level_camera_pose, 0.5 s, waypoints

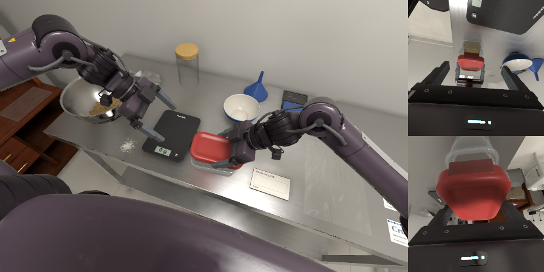R 47 492 273, -66 74 14, -21 0 -98, 97. L -110 409 322, 61 78 -13, 20 1 98, 110. Camera 1510, 0 83 55, 100 0 0
R512623318434574514479500402097 L473602331561578487520501598110

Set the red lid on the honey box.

R510624319436576514479501402092
